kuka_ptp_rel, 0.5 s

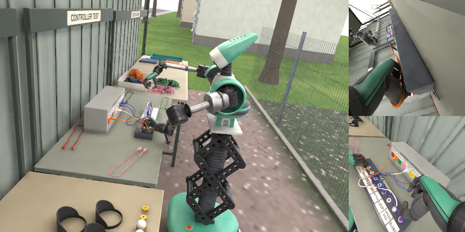R joints 64 79 -59 82 116 -67 -29, 486 -414 1035, -15 25 -96, 87 49 0, 16, tips 17 25 107, 17 68 108, 6 44 75, -10 41 66, -21 39 60. L joints 76 25 -125 102 -41 -59 50, 495 -29 879, 96 7 -27, -9 99 -9, 1, tips 15 -36 105, 18 -59 108, 7 -45 63, -10 -43 56, -22 -41 51. Torso joints 315. Base. Camera 322 1640 1646, -2 -93 -36, -99 -3 13

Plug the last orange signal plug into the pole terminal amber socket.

R: PTP_REL {A1 -0.21, A2 0.45, A3 0.00, A4 0.30, A5 0.37, A6 0.19, A7 -0.23}
R: GRIP(16.0)
L: PTP_REL {A1 1.12, A2 0.23, A3 0.99, A4 2.25, A5 2.15, A6 -0.32, A7 -2.37}
L: GRIP(14.2)
L: SET_thumb({thumb_x -3.4, thumb_y 34.1, thumb_z 17.7})
L: SET_index({index_x -6.3, index_y -33.0, index_z 17.7})
L: SET_middle({middle_x 0.0, middle_y 1.3, middle_z 11.4})
L: SET_ring({ring_x 0.1, ring_y 1.7, ring_z 6.5})
L: SET_little({little_x -0.4, little_y 1.8, little_z 5.2})
